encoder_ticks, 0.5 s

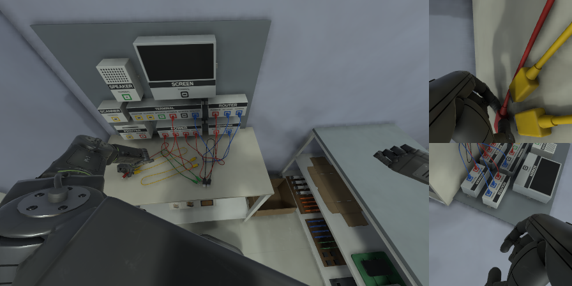R joints -18 66 26 118 99 -40 -103, 502 -360 1255, 90 -8 -42, 9 100 0, 13, tips 15 22 90, 15 57 91, 6 36 62, -8 34 55, -18 33 50. L joints 46 55 -112 54 54 -65 96, 274 612 852, -62 15 -77, -24 -97 0, 2, tips 15 -29 90, 15 -49 92, 6 -38 53, -9 -35 47, -18 -35 43. Torso joints 930. Base. Head 21 52. Camera 123 26 1593, 58 22 -79, 35 -94 0
1841,2793,2342,3392,3179,1597,877,13,15,22,90,15,57,91,6,36,62,-8,34,55,-18,33,50,2577,2678,772,2657,2665,1304,3135,2,15,-29,90,15,-49,92,6,-38,53,-9,-35,47,-18,-35,43,930,0,0,2048,2281,2640

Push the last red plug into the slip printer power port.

1840,2792,2343,3392,3179,1597,876,13,15,21,90,15,58,91,6,36,62,-8,34,55,-18,33,49,2713,2838,751,2904,2616,1188,3140,0,18,-50,76,20,-28,75,6,-37,53,-9,-35,47,-18,-35,43,930,0,0,2048,2281,2640
